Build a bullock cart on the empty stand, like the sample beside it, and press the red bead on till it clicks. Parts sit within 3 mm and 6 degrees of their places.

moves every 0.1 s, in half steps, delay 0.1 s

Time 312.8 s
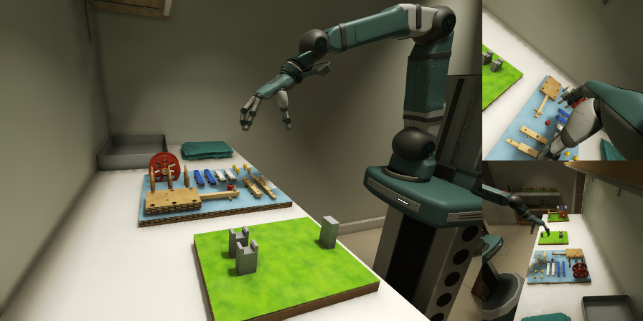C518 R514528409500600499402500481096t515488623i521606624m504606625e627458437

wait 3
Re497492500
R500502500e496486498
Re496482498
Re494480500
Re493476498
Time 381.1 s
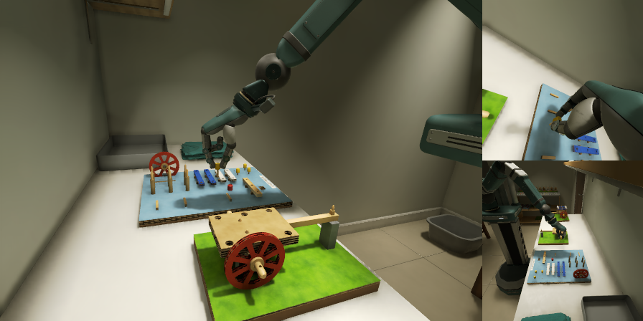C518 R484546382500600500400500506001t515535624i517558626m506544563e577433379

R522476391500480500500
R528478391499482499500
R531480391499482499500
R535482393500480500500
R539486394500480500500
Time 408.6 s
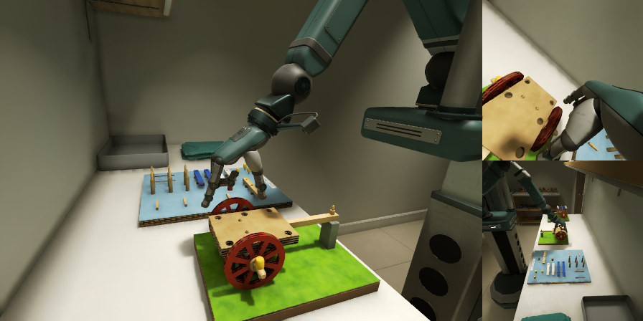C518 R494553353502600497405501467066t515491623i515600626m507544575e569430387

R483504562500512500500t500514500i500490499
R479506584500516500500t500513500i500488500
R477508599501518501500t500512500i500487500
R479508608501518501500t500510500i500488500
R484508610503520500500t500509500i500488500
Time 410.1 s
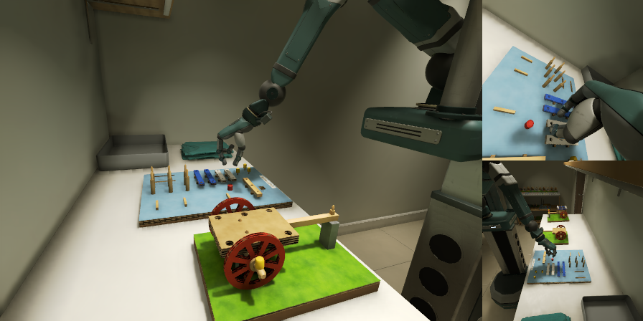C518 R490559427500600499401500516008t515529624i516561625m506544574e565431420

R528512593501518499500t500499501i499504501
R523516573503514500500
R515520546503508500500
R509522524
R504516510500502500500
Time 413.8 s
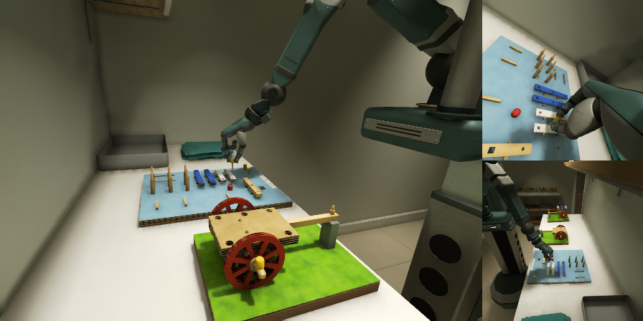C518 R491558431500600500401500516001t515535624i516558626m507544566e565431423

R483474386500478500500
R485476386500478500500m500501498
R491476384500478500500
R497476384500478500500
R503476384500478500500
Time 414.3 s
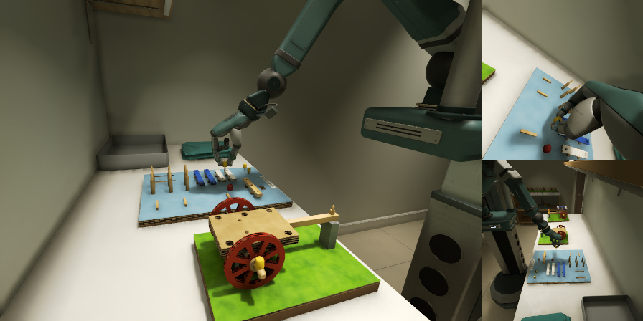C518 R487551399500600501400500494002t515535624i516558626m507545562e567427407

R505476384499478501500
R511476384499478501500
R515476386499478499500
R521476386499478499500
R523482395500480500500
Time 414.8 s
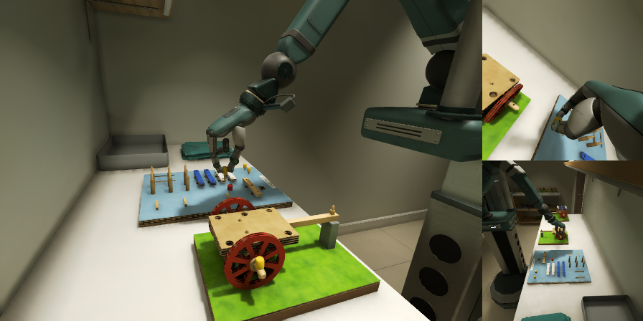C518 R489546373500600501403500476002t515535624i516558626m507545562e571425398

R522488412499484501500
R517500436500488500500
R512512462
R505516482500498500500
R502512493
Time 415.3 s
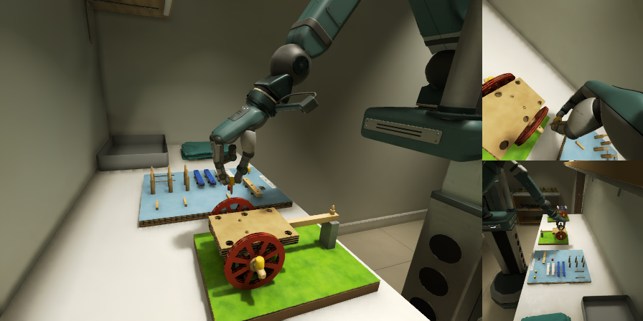C518 R493546356500600500406500465002t515535624i516558626m507545562e572426390

R503508497500500500500
hold
R500500500
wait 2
R501502499
R501508499
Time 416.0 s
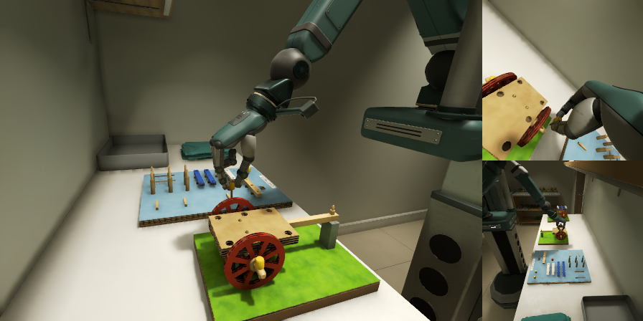C518 R493547356500600500406500465002t515535624i516558626m507545562e572427389

R500528500
R500546500
R500542500
R500524500
hold
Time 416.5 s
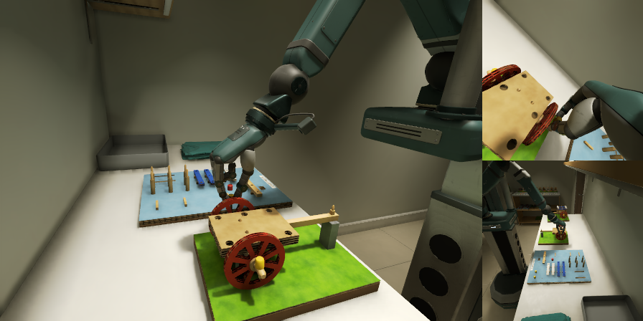C518 R493555356501600500406501465002t515535624i516558626m507545562e568431388

R500502500
hold
hold
R503508500499500501500
R503514500
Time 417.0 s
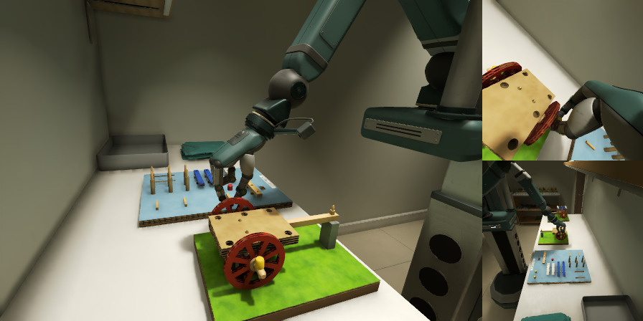C518 R493555356500600500406500465002t515535624i516558626m507545562e567432388

R503518500
R501516501
R501510501
R500506500
hold
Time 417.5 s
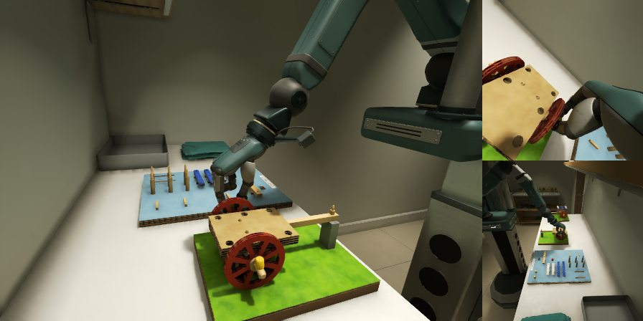C518 R494559356500600500406500465002t515535624i516558626m507545562e566434387

hold
hold
Rt502506498i501494498
Rt500502500i500498500
Rt500499500i500501500
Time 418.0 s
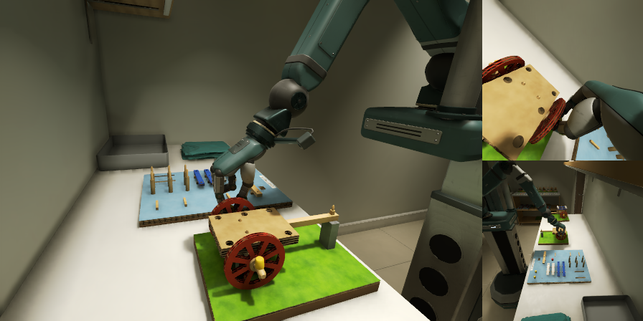C518 R493560356500600500406500465002t515535624i516558626m507545562e566434387

Rt500497500i500503500
Rt500496500i500504500
hold
Rt500498500m500500502
Rm500498507
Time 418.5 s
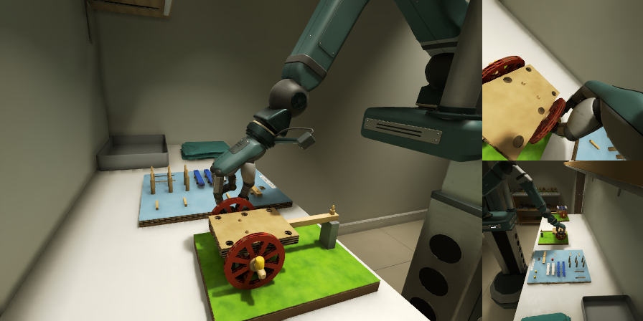C518 R493559356500600500406500465009t515531625i516563626m507545562e566434387

Rm500499505
Rm500499507
R501498501m500500505
R501488501m499500505
R493478504500502500500
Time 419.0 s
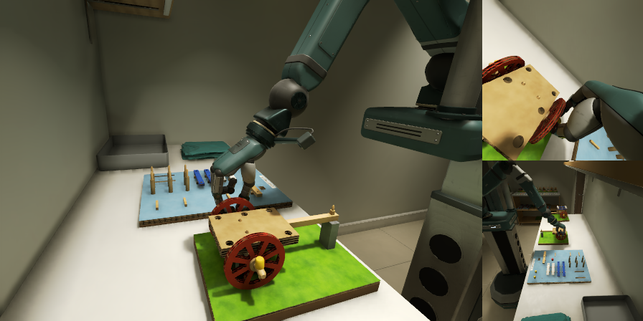C518 R494559356500600500406500465008t515530625i516564626m507543571e566434387

R474476516500504500500
R451478529500508500500m500500501
R428484546500512500500
R414490557500514500500
R411496565500516500500
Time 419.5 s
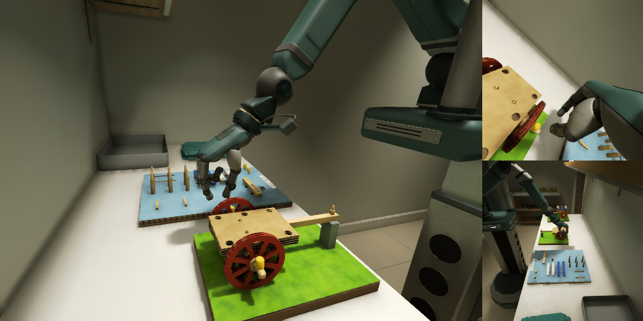C518 R484554361500600500405500470008t515530625i516564626m506543574e565434391

R412496570500516500500
R416496574500516500500
R417496578501514501500
R421496583501514501500
R424496583500514503500
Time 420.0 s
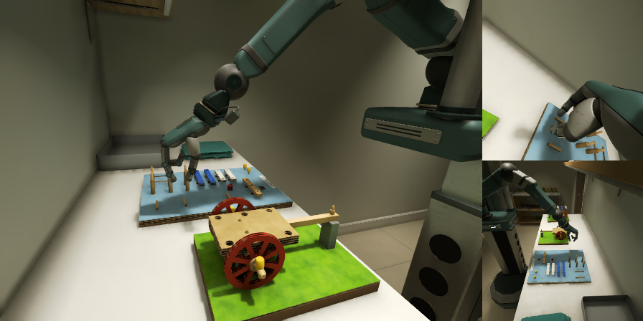C518 R461553379501600500401501484008t515530625i516564626m506543574e556444399

R428496584499516501500
R429498589500514500500
R432498592500514500500
R439498591501514501500
R450502578500512503500
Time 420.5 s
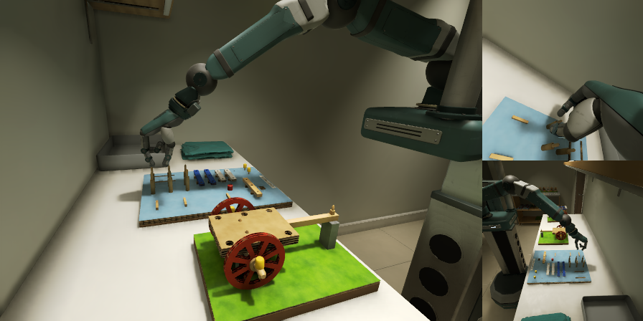C518 R441552404501600500400501498008t515530625i516564626m506543574e547461410

R462508562501508501500
R478514539501506501500
R491518519
R497514508
R500510503
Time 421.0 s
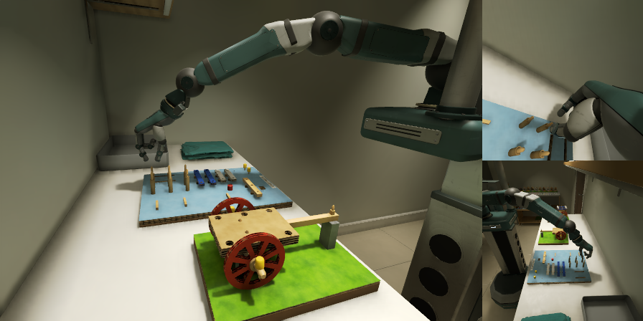C518 R434555415500600500400500504008t515530625i516564626m506543574e545471414

R500504500500500500500
hold
hold
R500500500
R499510501
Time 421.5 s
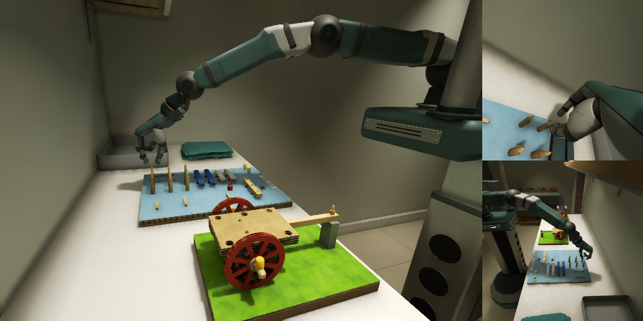C518 R434556415500600500400500504008t515530625i516564626m506543574e545472414

R499520501
R500532500
R500538500
R500536500
R500528500
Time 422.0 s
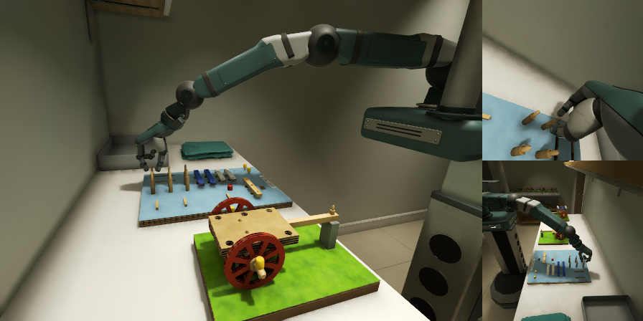C518 R433564415500600500400500504008t515530625i516564626m506543574e544479414

R501518501
R500510500
R500508500
R501506499
hold
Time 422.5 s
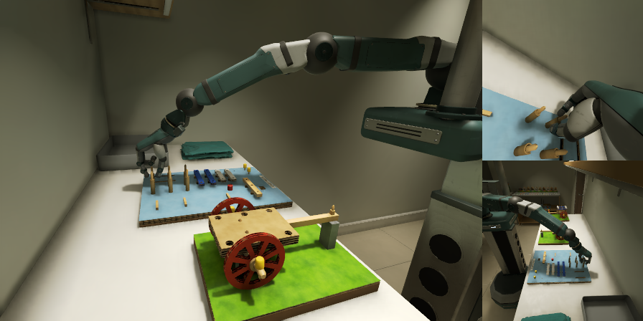C518 R433568415500600500400500504008t515530625i516564626m506544574e544482414

R500500500
hold
hold
Rt500506500i500493500
hold
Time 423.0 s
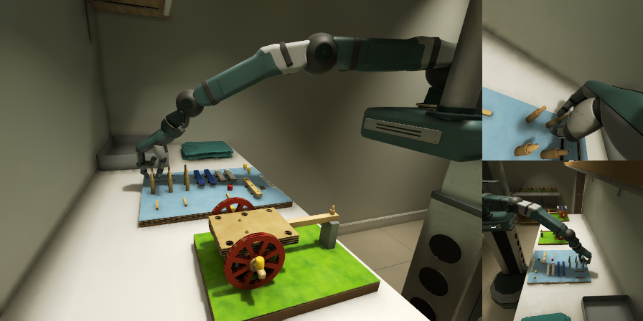C518 R433568415500600500400500504008t515531625i516563626m506543574e544482414

Rt500506500i501492499
Rt500501499
Rt500505498i501493498m500500499
Rt501509497i501490497m500500497
hold
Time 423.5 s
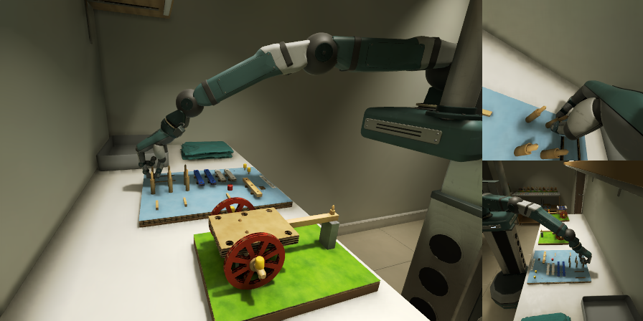C518 R433568415500600500400500504001t515534624i516557626m506544574e544482414

R501496501m500500497
R501490501t501509497m500500497
R501482499m500500497
R501474499
R503456497m500500497
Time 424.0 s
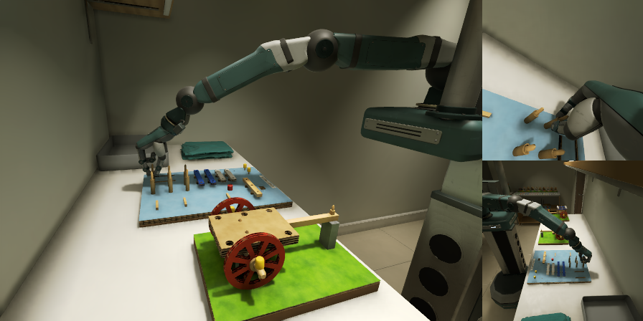C518 R433565415500600500400500504001t515535624i516557626m506544569e544479414

R505438493
R511422479500496500500
R519414464500494500500t501508498m500500497
R528418447500492500500
R536428435500490500500
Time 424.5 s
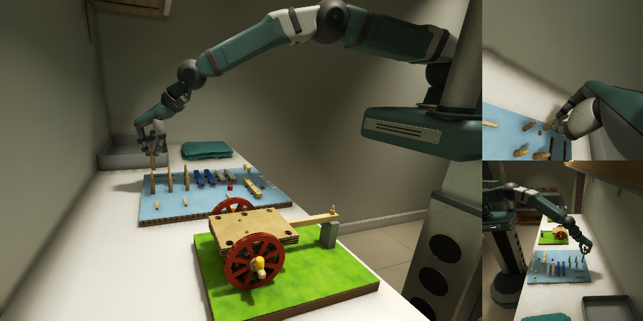C518 R437545408500600500400500500001t515535624i516557626m506544565e548460411

R542442424500488500500m500501498
R549456417500488497500
R555468415500486497500
R558474415500486500500
R562482417500486500500
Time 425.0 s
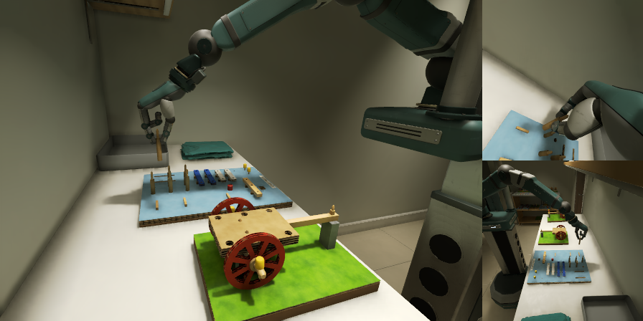C518 R450534387499600500401499489001t515535624i516557626m506545563e557442403

R566488415499486499500
R568496417499486499500
R572500418499484499500
R574502421501484499500
R577504424500484500500
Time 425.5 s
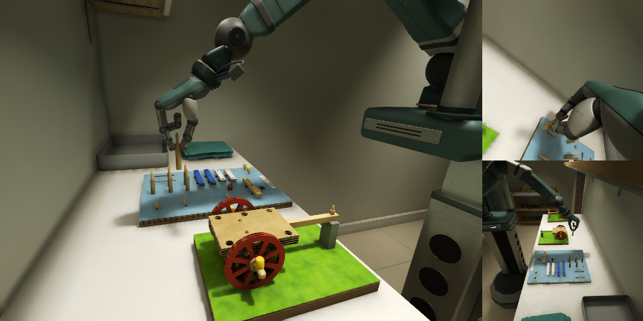C518 R468533366500600500403500475001t515535624i516557626m506545563e566431395

R580506427499484499500
R581506429499484499500
R582506433499484499500
R585508436500484500500
R589508440499484499500
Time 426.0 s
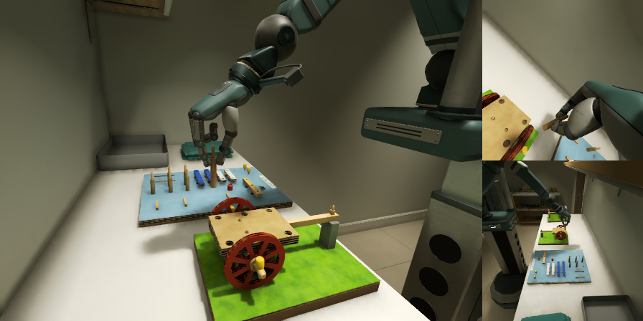C518 R489535349499600500408499461001t515535624i516557626m506545563e575424389

R592508443500484497500
R595508446501484499500
R593510451500482500500
R581512461500486500500
R565514470499490499500
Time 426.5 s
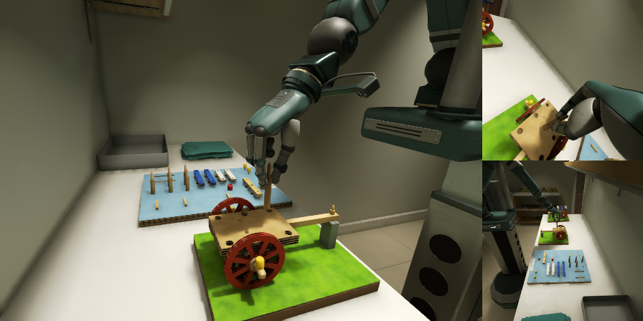C518 R510537337499600500414499449001t515535624i516557626m506545563e583419385

R542520481500494497500
R520522490500496500500
R507516496500498500500
R501510499
hold
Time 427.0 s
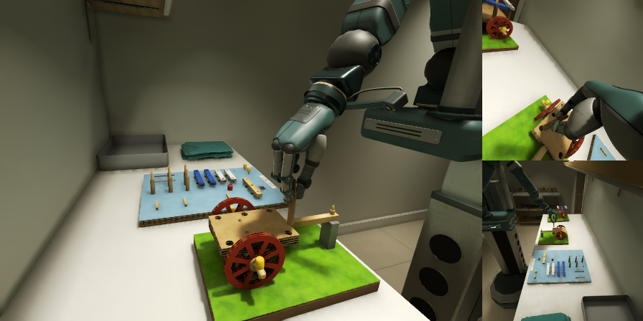C518 R518542334500600500416500445001t515535624i516557626m506545563e585419382

hold
R500500500
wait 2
R501502499500500503500t502509498
R501506499498498504500
R501512499498498504500
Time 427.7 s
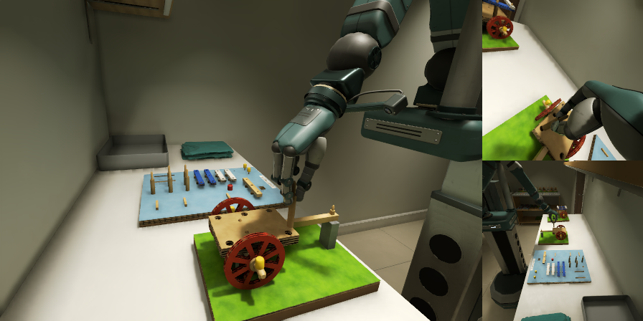C518 R518542334498600500417498445001t515535625i516557626m506545563e584420382

R500516500
R500518500
R501518501
hold
hold
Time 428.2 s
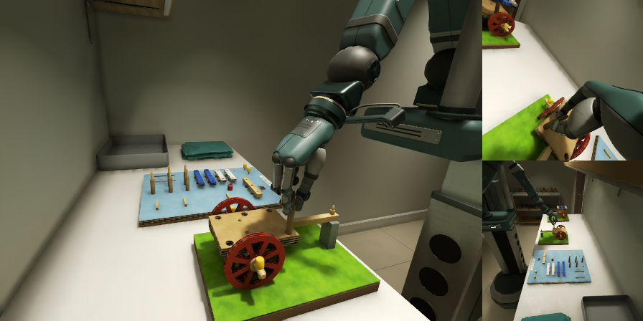C518 R518547334498600499417498445001t516535625i516557626m506545563e582422380

R500500500
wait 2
R500504500
R500508500
R500508500
R500506500
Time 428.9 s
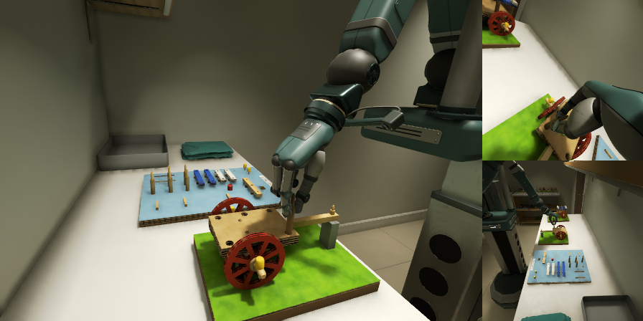C518 R518548334497600499417497445001t516535625i516557626m506545563e582422380

hold
hold
hold
Rt501506498i501494498
Rt500501500i500499500
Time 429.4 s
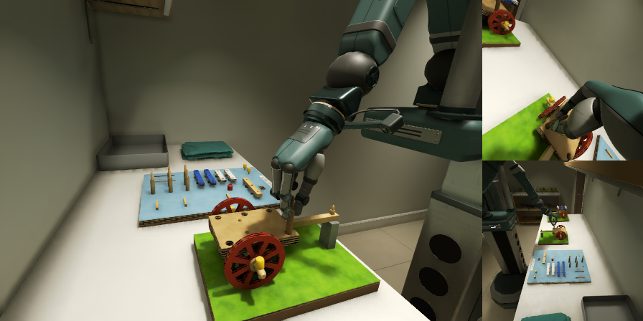C518 R517548334498600499417497445001t516535625i516557626m506545563e581423380

Rt500498500i500502500
Rt500496500i500503500
Rt500494500i499507499m500500501
Rm500498504
Rt500499500i499504500m500499504
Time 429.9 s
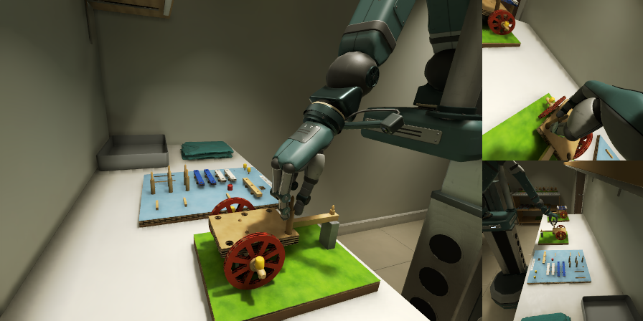C518 R518548334498600499417497445009t515530625i515562626m506545563e581423380

Rm500499507
R500496500t500502500i500499500m500500505
R500486500m500500503
R499472501m500500502
R493454504500502500500m500500502
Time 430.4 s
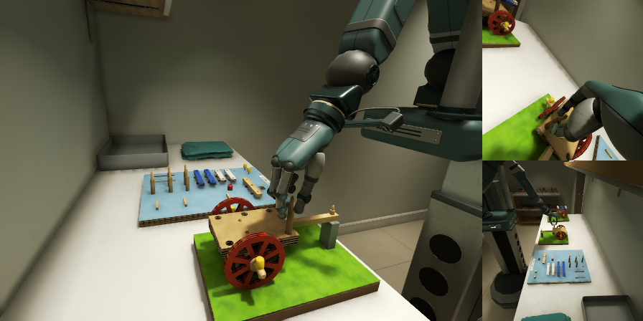C518 R517546334498600499417498445009t515530625i515564626m506543570e583421381

R480440508500504500500m500500502
R452434519500508500500m500500502
R428442531500514500500m500500502
R410464541500516500500
R404488549501518499500
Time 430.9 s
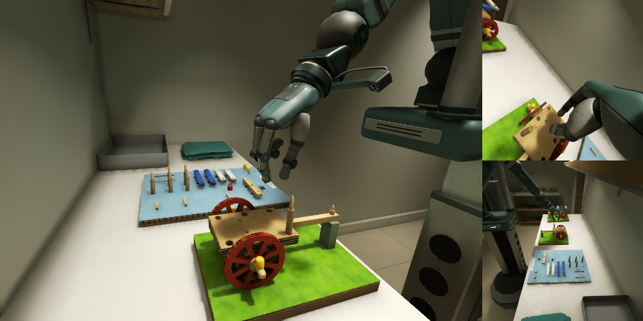C518 R506532338498600499413497451008t515530625i515564626m507543574e584418387

R401504555501518499500
R404512561500518500500
R408520565500518500500
R412524567500516500500
R415526570500516500500
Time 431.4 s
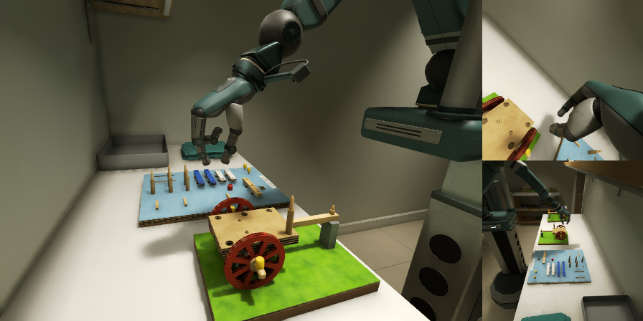C518 R484533351499600500407499464008t515530625i515564626m507543574e573425390

R417528573500516503500
R421528577499516501500
R424528580500516500500
R427530583500516500500
R430530583501514501500
